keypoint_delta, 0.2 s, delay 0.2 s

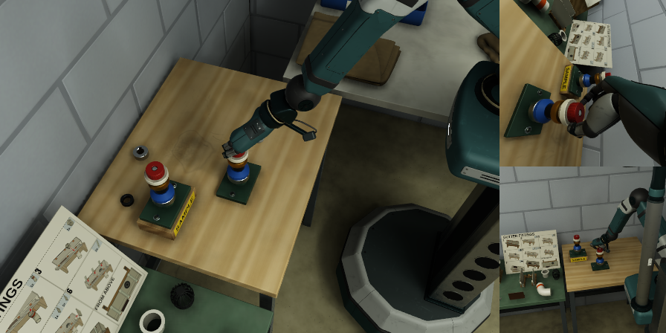R -45 873 663, -30 87 40, -80 0 -61, 28, tips 15 17 124, 15 77 126, 7 43 74. Camera 1031, -1 82 57, 100 2 0

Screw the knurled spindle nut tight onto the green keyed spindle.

R499500501483500486518500513t501513498i501483497m500500499
